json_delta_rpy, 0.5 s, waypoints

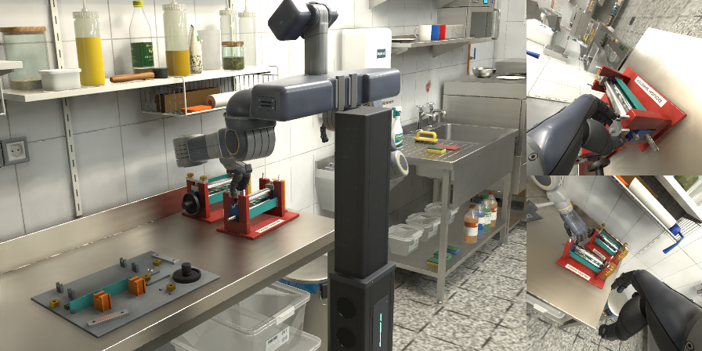R 282 -463 361, 0 0 -100, 100 1 0, 70, tips 15 4 124, 24 89 126, 6 89 125, -10 41 65, -22 39 59. L 559 -223 174, 36 2 -93, -2 100 1, 24, tips 17 -28 125, 21 -67 127, 3 -67 129, -12 -74 122, -28 -76 109. Base. Camera -834 1202 768, 64 -72 -26, -75 -66 -3

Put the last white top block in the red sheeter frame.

{"right": {"position": {"x": -0.3, "y": -0.3, "z": 0.0}, "rotation": {"roll": -0.1, "pitch": -0.1, "yaw": 0.0}, "thumb": {"thumb_x": -0.1, "thumb_y": 0.1, "thumb_z": 0.0}, "ring": {"ring_x": 0.0, "ring_y": 0.0, "ring_z": -0.7}, "little": {"little_x": 0.3, "little_y": 0.0, "little_z": -0.4}}, "left": {"position": {"x": -0.4, "y": -0.3, "z": -11.5}, "rotation": {"roll": -0.1, "pitch": -0.4, "yaw": 0.0}, "grip": 0.09, "thumb": {"thumb_x": 0.8, "thumb_y": -22.6, "thumb_z": -6.9}, "index": {"index_x": -0.5, "index_y": 13.1, "index_z": -3.4}, "middle": {"middle_x": 0.6, "middle_y": 7.9, "middle_z": -2.4}, "little": {"little_x": 0.6, "little_y": 0.3, "little_z": 0.2}}, "base": {"forward": 0.0, "left": -0.1, "turn_left": 0.0}}
